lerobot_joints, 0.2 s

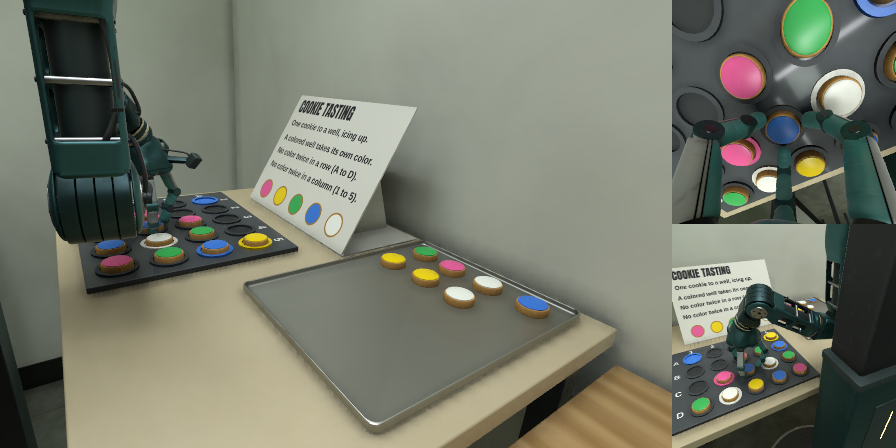R joints -88 -13 135 -32 -96 -135, 148 233 32, 0 0 -100, -85 -52 0, 49, tips 0 -32 152, 29 16 152, -28 16 152. Torso joints 710. Base. Camera 91 -558 296, 48 81 -33, 87 -49 5
{"j1.pos": -87.6, "j2.pos": -13.4, "j3.pos": 135.3, "j4.pos": -32.3, "j5.pos": -95.7, "j6.pos": -135.1, "grip.pos": 33, "thumb_x.pos": 0.0, "thumb_y.pos": -32.5, "thumb_z.pos": 151.9, "index_x.pos": 28.5, "index_y.pos": 16.5, "index_z.pos": 152.1, "middle_x.pos": -28.2, "middle_y.pos": 16.3, "middle_z.pos": 151.7, "t1.pos": 710.4, "forward.pos": 0.0, "left.pos": 0.0, "turn_left.pos": 0.0}

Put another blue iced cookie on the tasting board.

{"j1.pos": -87.1, "j2.pos": -12.3, "j3.pos": 137.2, "j4.pos": -32.3, "j5.pos": -97.9, "j6.pos": -137.0, "grip.pos": 35, "thumb_x.pos": 0.0, "thumb_y.pos": -32.6, "thumb_z.pos": 151.9, "index_x.pos": 30.9, "index_y.pos": 17.5, "index_z.pos": 152.7, "middle_x.pos": -28.4, "middle_y.pos": 16.7, "middle_z.pos": 151.6, "t1.pos": 710.4, "forward.pos": 0.0, "left.pos": 0.0, "turn_left.pos": 0.0}
